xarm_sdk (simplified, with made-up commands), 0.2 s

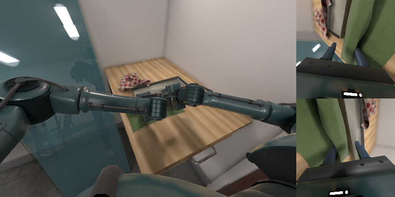R 511 -229 861, 75 11 -65, 64 9 76, 58. L 491 -93 860, 75 11 -65, -64 -9 -76, 58. Base. Head -16 42. Camera 110 -23 1250, 72 -20 -67, -27 -96 0
right.set_servo_cartesian([511.4, -229.1, 860.8, 130.3, 0.1, 98.2])
right.set_gripper_position(447)
left.set_servo_cartesian([491.1, -93.3, 859.6, -130.4, 0.1, -81.9])
left.set_gripper_position(445)
base.move(0.0, 0.0, 0.0)
head.move(-15.9, 41.9)

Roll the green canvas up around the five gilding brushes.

right.set_servo_cartesian([504.8, -230.3, 864.8, 130.5, 0.5, 98.2])
right.set_gripper_position(470)
left.set_servo_cartesian([485.4, -94.8, 864.6, -130.4, 0.1, -81.9])
left.set_gripper_position(476)
